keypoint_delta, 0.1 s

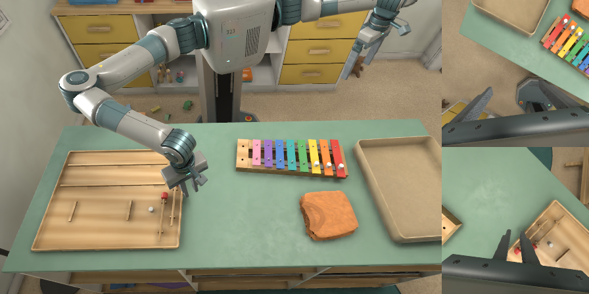R -112 784 368, 0 100 0, -84 0 -54, 25. L 509 631 800, 0 100 0, -79 0 -61, 128. Base. Camera 1658, -1 82 57, 100 1 0

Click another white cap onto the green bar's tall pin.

R434502482500500502501500500 L500500500 B500500500
